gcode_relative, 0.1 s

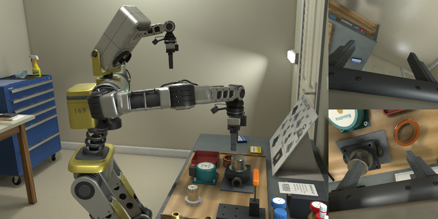R 549 -116 146, 0 0 -100, 28 96 0, 92. L 311 448 404, 0 0 -100, 0 100 0, 110. Base. Camera 288 -1325 615, -1 97 -25, 100 0 -4

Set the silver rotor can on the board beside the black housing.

T1 G91 G1 X-0.3 Y-18.9 Z-3.1
